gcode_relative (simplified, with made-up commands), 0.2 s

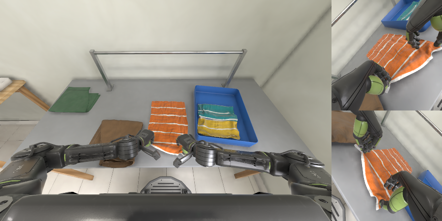R 312 -86 45, 1 1 -100, 92 39 1, 37, tips 15 21 124, 21 73 126, 4 73 125, -13 74 122, -28 75 110. L 331 87 57, 0 1 -100, -94 34 0, 0, tips 15 -50 120, 22 -56 124, 5 -53 124, -13 -51 122, -28 -53 109. Base. Head 0 52. Camera 97 0 653, 61 0 -79, 0 -100 0

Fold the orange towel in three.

T1 G91 G1 X-1.7 Y2.7 Z-3.5 A0.4 B0.0 C0.5 S44.3
T1 M100 (thumb) -0.1 0.1 0.0
T1 M100 (middle) 0.0 0.4 0.0
T1 M100 (ring) 0.0 0.1 0.0
T1 M100 (little) 0.3 1.1 0.1
